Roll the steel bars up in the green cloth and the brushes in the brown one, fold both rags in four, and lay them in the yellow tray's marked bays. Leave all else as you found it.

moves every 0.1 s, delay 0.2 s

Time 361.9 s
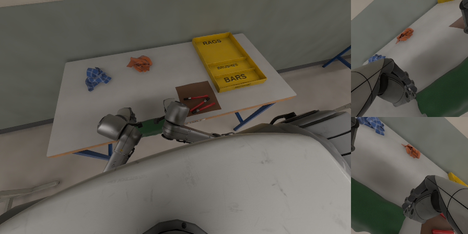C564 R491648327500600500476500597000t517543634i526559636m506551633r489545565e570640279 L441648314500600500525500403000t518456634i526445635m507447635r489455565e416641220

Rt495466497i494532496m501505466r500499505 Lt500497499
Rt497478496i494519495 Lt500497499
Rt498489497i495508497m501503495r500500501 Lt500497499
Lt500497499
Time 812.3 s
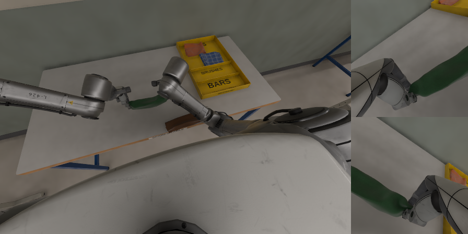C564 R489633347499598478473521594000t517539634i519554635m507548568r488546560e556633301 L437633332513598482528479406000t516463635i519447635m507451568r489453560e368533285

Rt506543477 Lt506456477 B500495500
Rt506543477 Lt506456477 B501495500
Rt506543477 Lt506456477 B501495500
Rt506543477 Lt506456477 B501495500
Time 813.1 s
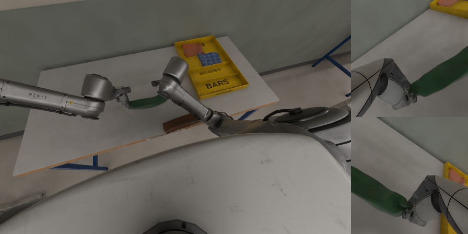C564 R488633347499598478473521594000t517539634i519554635m507548568r488546560e556633301 L437633332513598482528479406000t516463635i519447635m507451568r489453560e368533285

Rt506543477 Lt506456477 B501494500
Rt506543477 Lt506456477 B501495500
Rt506543477 Lt506456477 B500495500
Rt506543477 Lt506456477 B500494500
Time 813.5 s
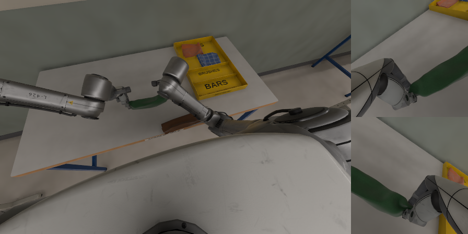C564 R488633347499598478473521594000t517539634i519554635m507548568r488546560e556633301 L437633332512598482528479406000t516463635i519447635m507451568r489453560e368533286

Rt506543477 Lt506456477 B500494500
Rt506543477 Lt506456477 B501495500
Rt506543477 Lt506456477 B501495500
Rt506543477 Lt506456477 B501495500
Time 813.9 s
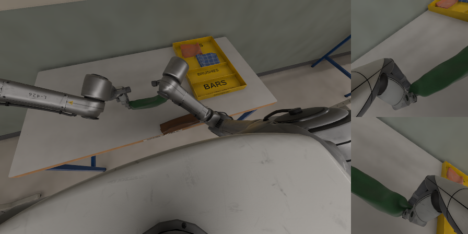C564 R488633347499598478473520594000t517539634i519554635m507548568r488546560e556633302 L437633332512598482528479406000t516463635i519447635m507451568r489453560e368533286

Rt506543477 Lt506456477 B500495500
Rt506543477 Lt506456477 B500495500
Rt506543477 Lt506456477 B500495500
Rt506543477 Lt506456477 B501495500
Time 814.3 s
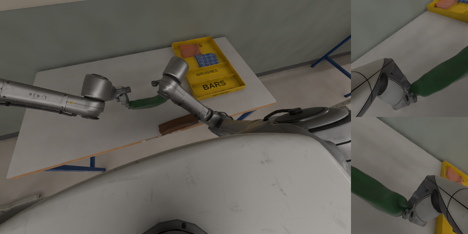C564 R488633347499598478473521594000t517539634i519554635m507548568r488546560e556633301 L437633332513598482528479406000t516463635i519447635m507451568r489453560e368533285

Rt506543477 Lt506456477 B501496500
Rt506543477 Lt506456477 B500496500
Rt506543477 Lt506456477 B500497500
Rt506543477 Lt506456477 B500497500
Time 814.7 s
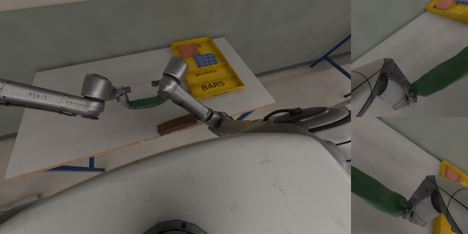C564 R488633347499598478473521594000t517539634i519554635m507548568r488546560e556633301 L437633332512598482528479406000t516463635i519447635m507451568r489453560e368533285

Rt506543477 Lt506456477 B500497500
Rt506543477 Lt506456477 B500497500
Rt506543477 Lt506456477
Rt506543477 Lt506456477 B501498500
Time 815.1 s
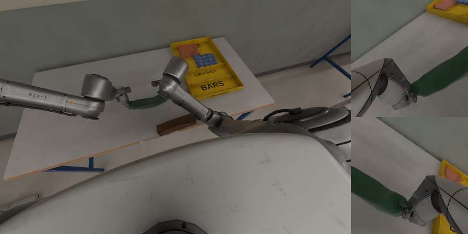C564 R488633347499598478473521594000t517539634i519554635m507548568r488546560e556633301 L437633332513598482528479406000t516463635i519447635m507451568r489453560e368533286

Rt506543477 Lt506456477
Rt506543477 Lt506456477
Rt506543477 Lt506456477
Rt506543477 Lt506456477
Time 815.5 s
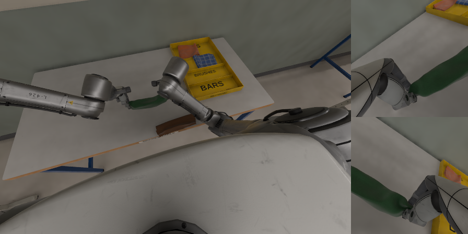C564 R488633347499598478473521594000t517539634i519554635m507548568r488546560e556633301 L437633332512598482528479406000t516463635i519447635m507451568r489453560e368533285

Rt506543477 Lt506456477
Rt506543477 Lt506456477 B500499500
Rt506543477 Lt506456477
Rt506543477 Lt506456477 B500498500
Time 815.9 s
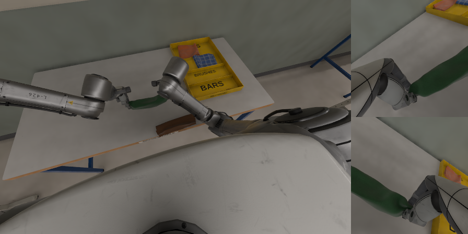C564 R488633347499598478473521594000t517539634i519554635m507548568r488546560e556633301 L437633332513598482528479406000t516463635i519447635m507451568r489453560e368533286

Rt506543477 Lt506456477 B500498500
Rt506543477 Lt506456477 B500497500
Rt506543477 Lt506456477 B500497500
Rt506543477 Lt506456477 B500497500
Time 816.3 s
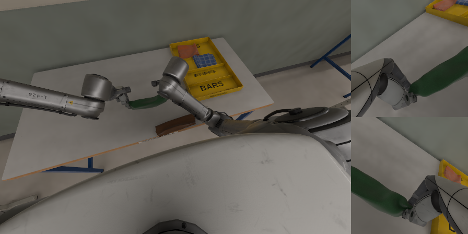C564 R488633347499598478473521594000t517539634i519554635m507548568r488546560e556633301 L437633332513598482528479406000t516463635i519447635m507451568r489453560e368533286

Rt506543477 Lt506456477 B500497500
Rt506543477 Lt506456477i509541472 B501496500
Rt506543477 Lt506456477 B501496500
Rt506543477 Lt506456477 B500496500
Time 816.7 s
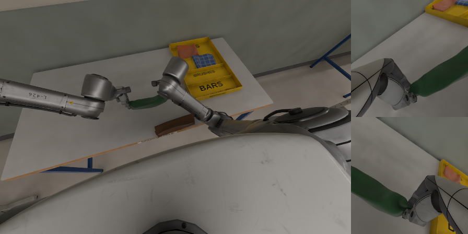C564 R488633347499598478473521594000t517539634i519554635m507548568r488546560e556633301 L437633332513598482528479406000t516463635i519447635m507451568r489453560e368533286

Rt506543477 Lt506456477 B500496500
Rt506543477 Lt506456477 B501495500
Rt506543477 Lt506456477 B501495500
Rt506543477 Lt506456477 B500495500
